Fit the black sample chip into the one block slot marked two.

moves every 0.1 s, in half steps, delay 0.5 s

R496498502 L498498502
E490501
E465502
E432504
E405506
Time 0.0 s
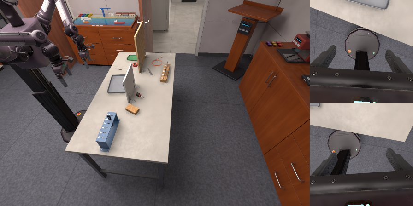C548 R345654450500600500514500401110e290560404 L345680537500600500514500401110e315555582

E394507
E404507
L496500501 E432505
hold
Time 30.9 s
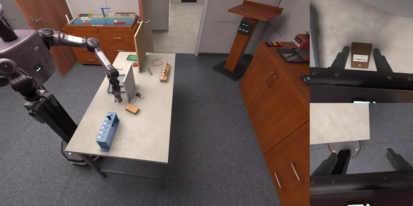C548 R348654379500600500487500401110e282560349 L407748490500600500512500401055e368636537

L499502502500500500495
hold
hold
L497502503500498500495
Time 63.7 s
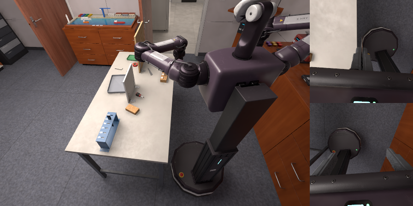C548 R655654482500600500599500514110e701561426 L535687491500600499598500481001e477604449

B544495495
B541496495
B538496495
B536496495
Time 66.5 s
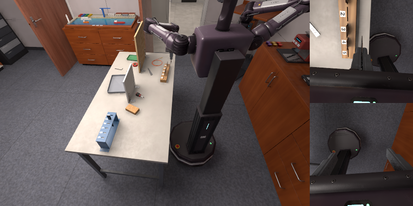C548 R660654546500600500600500508110e702561488 L531700580500600498597500478001e487602530

R499498494
hold
hold
L492520507500502498500
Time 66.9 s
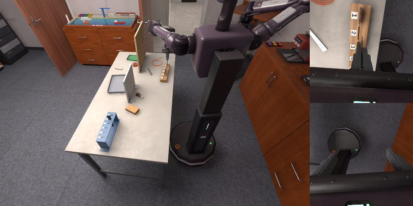C548 R660654547500600500600500508110e703561487 L523712596500600499598500480001e495609536

L485540511
L489546506
L498544502
L500542498
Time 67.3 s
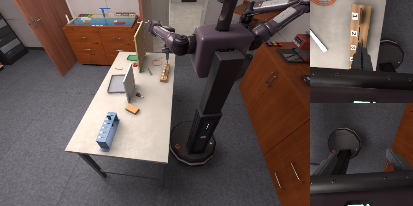C548 R660654546500600500600500508110e703561487 L523711596500600499598500480001e495609536

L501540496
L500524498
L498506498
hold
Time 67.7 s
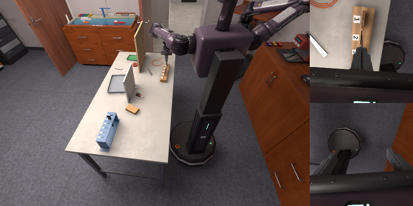C548 R660654546500600500600500508110e703561487 L521717598500600499598500480001e497613537

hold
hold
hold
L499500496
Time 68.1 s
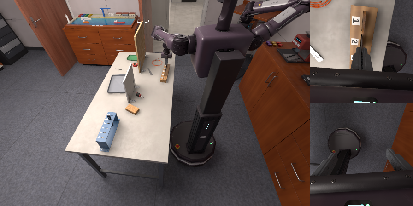C548 R660654546500600500600500508110e703561487 L521727598500600499598499480001e500618538

L497504493
L497506493
L499508496
L498508498500500502500
L499508496
L500508498
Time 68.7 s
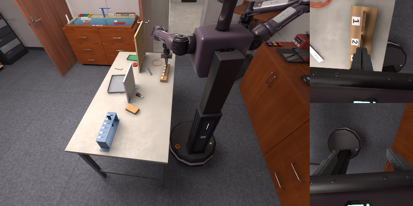C548 R660654546500600500600500508110e703561487 L521727598500600499598500479001e499618538

L500508498
L499508496
L499508496
L498508498
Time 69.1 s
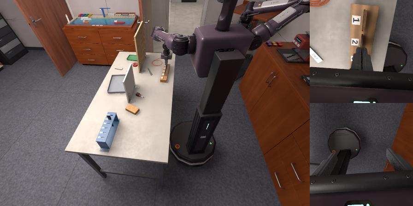C548 R659654546500600500600500508110e703561487 L520729598500600499598500479001e500620538

L498508498
L498508498
L498508498
L498508498
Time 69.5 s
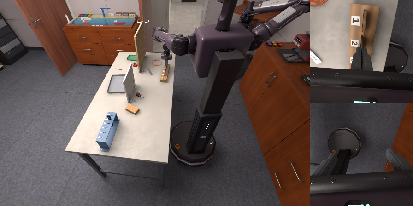C548 R660654546500600500600500508110e703561487 L521731598500600499598500479001e501621538

L501508496
L501506496
hold
L498504498
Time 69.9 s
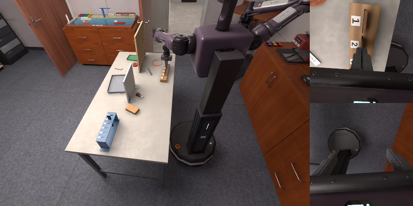C548 R660654546500600500600500508110e703561487 L520733598500600499598500479001e502622538

hold
hold
L498500498
hold
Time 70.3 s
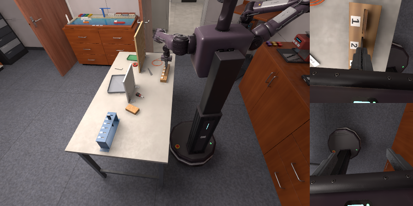C548 R660654546500600500600500508110e703561487 L520735598499600499598500480001e502623538

hold
hold
L498498498
hold
hold
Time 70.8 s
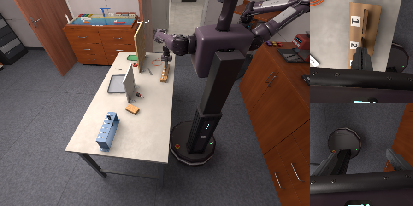C548 R660654546500600500600500508110e702561488 L520735598500600499598500479001e502624538

hold
L498498498500500500523
hold
hold
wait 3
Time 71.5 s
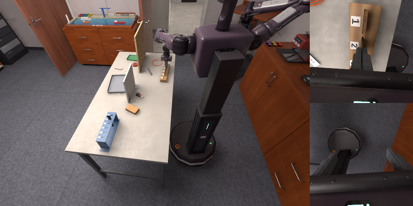C548 R660654546500600500600500508110e703561487 L520735598500600499598500479001e502623539

hold
hold
L501472496
L501444496502500500500
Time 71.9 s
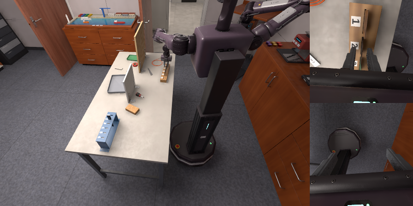C548 R660654546500600500600500508110e703561487 L520735598500600499598500479024e502623539

L501428496
L501422494
L499412496
L499412496e485454495
L501444496e496468499
hold
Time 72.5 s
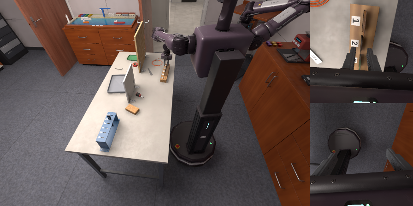C548 R660654546500600500600500508110e703561487 L521729598499600500598501479024e499620538

L498500498
hold
hold
hold
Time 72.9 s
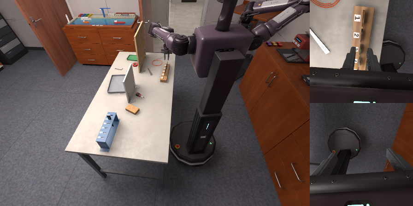C548 R659654546500600500600500508110e703561487 L521710597499600500598501479024e494609535

hold
hold
hold
hold
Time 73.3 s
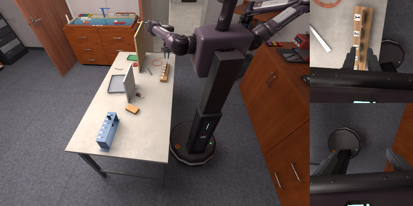C548 R660654546500600500600500508110e703561487 L521708597499600500598501479024e494608535

hold
hold
hold
hold
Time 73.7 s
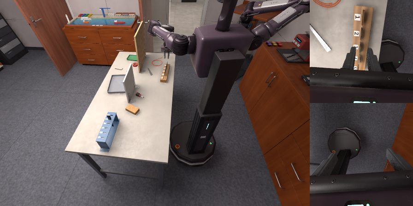C548 R660654546500600500600500508110e703561487 L521708597499600500598501479024e494608535

hold
hold
hold
hold
